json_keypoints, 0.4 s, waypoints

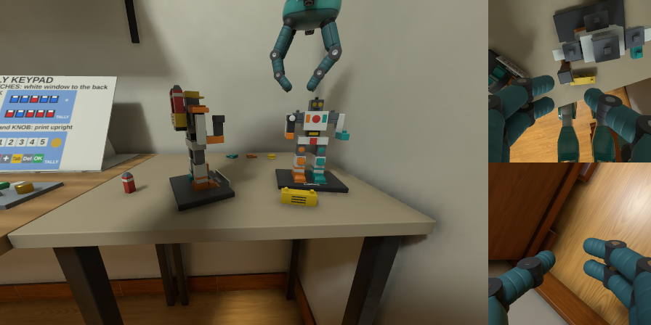R -127 -243 275, -62 -1 -78, 52 74 -42, 25, tips 0 -22 145, 12 21 147, -12 21 147. L 531 20 991, -3 6 -100, -13 -99 -6, 27, tips 0 22 146, 12 -22 147, -12 -22 147. Base. Head 16 17. Camera 183 26 937, 92 27 -29, 28 -96 0
{"right": {"points": [-52.3, -241.8, 368.8, -139.0, -259.7, 284.6, -115.4, -225.9, 265.5], "thumb": [0.0, -22.0, 145.5], "index": [11.5, 20.5, 146.6], "middle": [-11.5, 20.5, 146.5]}, "left": {"points": [533.9, 12.9, 1111.2, 527.9, -3.2, 990.1, 533.8, 43.5, 992.8], "thumb": [0.0, 22.3, 145.8], "index": [11.5, -22.0, 146.6], "middle": [-11.5, -21.9, 146.8]}, "base": [0.0, 0.0, 0.000], "head": [0.283, 0.299]}

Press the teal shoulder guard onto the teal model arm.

{"right": {"points": [-52.2, -241.9, 368.8, -139.0, -259.8, 284.7, -115.3, -225.8, 265.4], "thumb": [0.0, -21.4, 145.9], "index": [11.5, 20.6, 147.0], "middle": [-11.5, 20.6, 147.0]}, "left": {"points": [532.5, 22.3, 1110.9, 526.4, 5.7, 989.8, 531.6, 53.0, 992.5], "thumb": [0.0, 22.4, 145.9], "index": [11.5, -21.6, 146.5], "middle": [-11.5, -22.0, 147.0]}, "base": [1.2, 0.0, -0.013], "head": [0.282, 0.300]}
